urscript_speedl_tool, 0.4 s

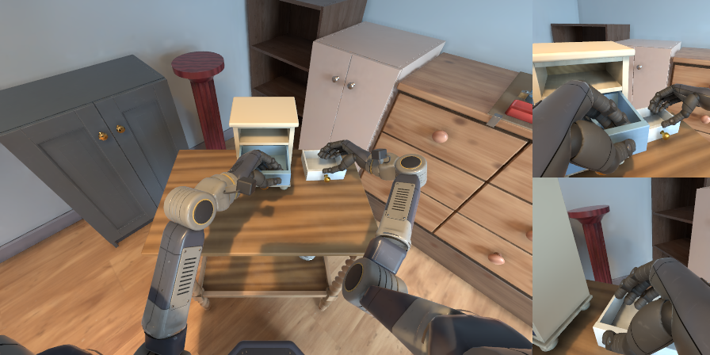R 182 513 524, -75 65 11, -9 -27 96, 42, tips 14 18 125, 21 75 125, 4 75 125, -12 76 122, -28 77 110. L 26 423 386, 69 67 26, -2 38 -93, 6, tips 16 -35 124, 21 -58 127, 4 -54 126, -13 -51 122, -28 -50 109. Base. Head 0 48. Camera 1348, 0 75 67, 100 0 0

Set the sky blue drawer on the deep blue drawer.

speedl(in_tool([0.000, 0.000, 0.000, 0.00, 0.00, 0.00]), a=5) # right
rq_move(144) # right
set_thumb([0.000, 0.000, 0.000]) # right
set_index([0.000, 0.000, 0.000]) # right
set_middle([0.000, 0.000, 0.000]) # right
set_ring([0.000, 0.000, 0.000]) # right
set_little([0.000, 0.000, 0.000]) # right
speedl(in_tool([-0.014, -0.063, 0.014, -0.01, 0.00, 0.00]), a=5) # left
rq_move(255) # left
set_thumb([0.000, 0.000, 0.000]) # left
set_index([0.000, 0.000, 0.000]) # left
set_middle([0.000, 0.000, 0.000]) # left
set_ring([0.000, 0.000, 0.000]) # left
set_little([0.000, 0.000, 0.000]) # left
set_base([0.000, 0.000, 0.000])
set_head([0.00, 0.00])
